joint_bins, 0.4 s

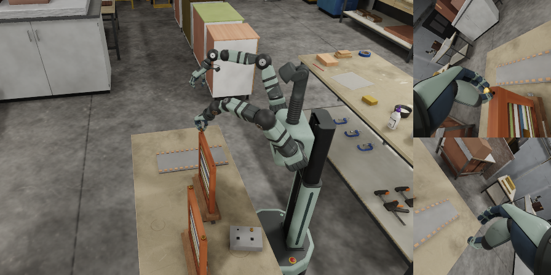R joints 164 23 -12 75 -12 -55 -33, 545 -373 476, 0 0 -100, 94 35 0, 41, tips 12 12 104, 20 66 105, 5 66 105, -8 34 55. L joints 147 8 52 90 31 -27 -30, 521 -35 400, 0 0 -100, -79 61 0, 10, tips 13 -27 104, 20 -50 105, 5 -50 105, -9 -36 47. Torso joints 711. Base. Camera 517 1383 1422, -1 -79 -61, -100 0 2

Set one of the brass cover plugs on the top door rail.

128 128 128 128 128 128 128 129 128 128 128 128 128 128 128 128 128 128 128 128 126 128 127 129 127 131 128 0 128 128 128 128 128 128 128 128 128 128 128 128 128 128 128 128
